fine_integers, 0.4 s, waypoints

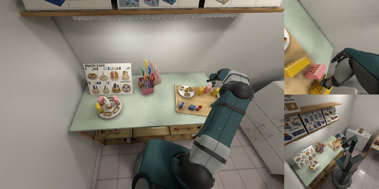R 790 -214 132, 4 -33 -94, 99 14 0, 44, tips 15 6 125, 15 87 125, 7 44 74. Base. Head 19 54. Camera 10 197 774, 56 19 -80, 33 -95 0
79012,-21394,13229,18778,21653,-3284,4434,1515,627,12462,1481,8745,12516,663,4377,7380,0,0,0,3314,9339

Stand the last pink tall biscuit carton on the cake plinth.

78881,-21481,9092,18768,21637,-3278,4438,1512,638,12463,1483,8764,12516,664,4378,7391,5,1,3,3304,9335
